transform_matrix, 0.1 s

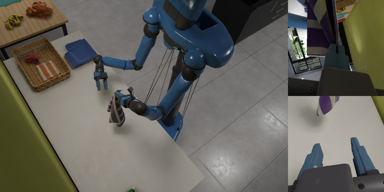R 501 -197 1041, 29 79 -54, 88 -1 47, 52. L 507 47 1284, 17 -91 -38, 91 0 42, 3. Base. Camera 916 798 2554, -36 -43 -83, -83 54 8
right matrix: -0.366 0.884 0.291 0.501 0.614 -0.005 0.789 -0.197 0.699 0.467 -0.541 1.041; gripper: 0.052
left matrix: 0.386 0.906 0.172 0.507 0.414 -0.003 -0.910 0.047 -0.824 0.423 -0.376 1.284; gripper: 0.003
base: 0.000 0.000 0.000

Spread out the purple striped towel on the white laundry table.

right matrix: -0.366 0.884 0.292 0.501 0.617 -0.004 0.787 -0.194 0.697 0.468 -0.543 1.042
left matrix: 0.386 0.906 0.174 0.507 0.410 0.000 -0.912 0.051 -0.826 0.423 -0.372 1.284; gripper: 0.001
base: 0.009 -0.028 0.054
